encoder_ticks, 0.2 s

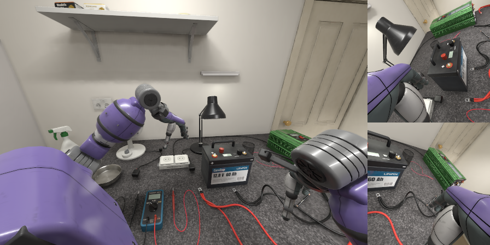R joints 80 7 -53 105 29 -115 61, 483 38 231, 0 0 -100, 100 0 0, 96, tips 15 -12 123, 21 106 124, 4 106 125, -13 107 122. L joints 33 71 18 114 73 -96 18, 405 416 290, 0 0 -100, -100 0 0, 96, tips 15 12 123, 21 -106 124, 4 -106 125, -13 -107 122. Torso joints 505. Base. Head 46 20. Camera 106 67 541, 66 67 -34, 72 -70 0
2957,2128,1448,3247,2374,739,2742,96,15,-12,123,21,106,124,4,106,125,-13,107,122,2423,2859,2257,3350,2881,960,2247,96,15,12,123,21,-106,124,4,-106,125,-13,-107,122,505,0,0,2048,2568,2276

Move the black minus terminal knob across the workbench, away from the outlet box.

3070,2152,1412,3265,2466,730,2810,96,15,-12,123,21,106,124,4,106,125,-13,107,122,2467,2894,2283,3353,2924,943,2260,96,15,12,123,21,-106,124,4,-106,125,-13,-107,122,486,0,0,2048,2568,2276
